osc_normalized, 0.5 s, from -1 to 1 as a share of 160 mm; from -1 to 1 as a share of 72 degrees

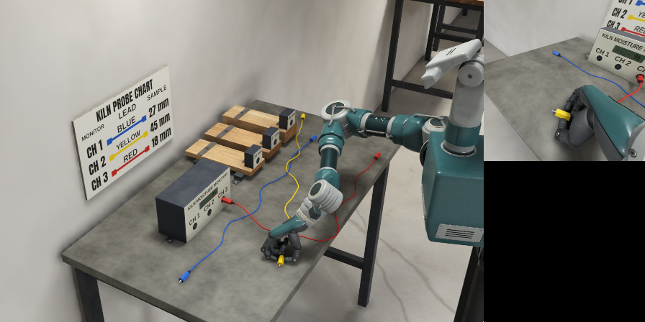R 457 54 836, -1 43 -90, 100 -1 -1, 8, tips 18 30 106, 18 64 108, 6 44 74, -10 40 66, -22 39 59. Base. Camera 323 1282 1957, 16 -83 -54, -98 -19 -1

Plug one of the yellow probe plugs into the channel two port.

[0.000, 0.000, 0.000, 0.000, 0.000, 0.000, 1.00, 0.022, 0.112, -0.077, 0.028, -0.098, -0.081, 0.001, 0.001, -0.035, 0.000, 0.001, -0.033, 0.006, 0.008, -0.026, 0.000, 0.000, 0.000]
